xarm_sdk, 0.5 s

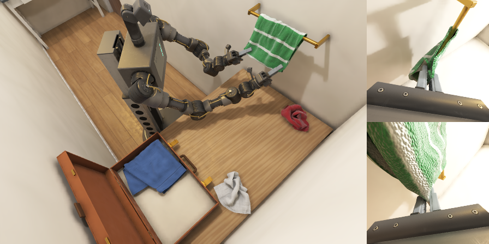R 784 -115 1108, 77 17 62, -50 -44 74, 9. L 651 34 1104, 82 -13 56, -54 -47 69, 6. Base. Camera 424 -873 1927, -14 48 -87, 99 4 -14
right.set_servo_cartesian([784.0, -114.6, 1108.4, 50.2, -14.6, 114.2])
right.set_gripper_position(70)
left.set_servo_cartesian([650.9, 34.0, 1103.6, 51.4, -27.2, 101.3])
left.set_gripper_position(50)
base.move(0.0, 0.0, 0.0)

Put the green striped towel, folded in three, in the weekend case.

right.set_servo_cartesian([762.2, -136.2, 1109.3, 62.4, -11.6, 109.8])
right.set_gripper_position(36)
left.set_servo_cartesian([627.7, 17.3, 1108.6, 64.8, -22.4, 90.3])
left.set_gripper_position(48)
